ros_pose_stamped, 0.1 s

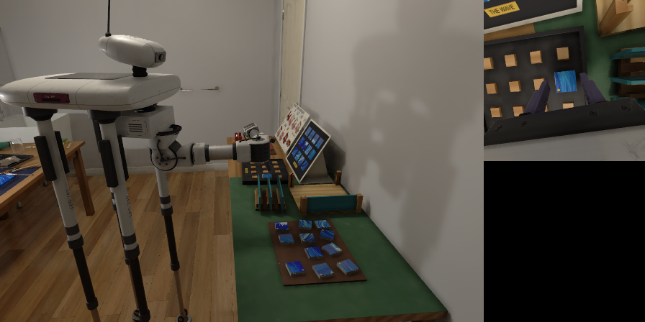R 575 462 88, 37 14 -92, 34 -94 -1, 57. Base. Camera 781 -1004 725, -21 90 -38, 97 22 -2
pose: {position: {x: 0.5751, y: 0.4624, z: 0.0882}, orientation: {x: -0.965, y: -0.169, z: -0.198, w: 0.038}}
gripper: {position: 0.0571}
base: {forward: 0.0000, left: 0.0000, turn_left: 0.000}

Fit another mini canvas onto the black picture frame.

pose: {position: {x: 0.5799, y: 0.4343, z: 0.1343}, orientation: {x: -0.941, y: -0.274, z: -0.189, w: 0.057}}
gripper: {position: 0.0651}
base: {forward: 0.0001, left: 0.0000, turn_left: 0.000}
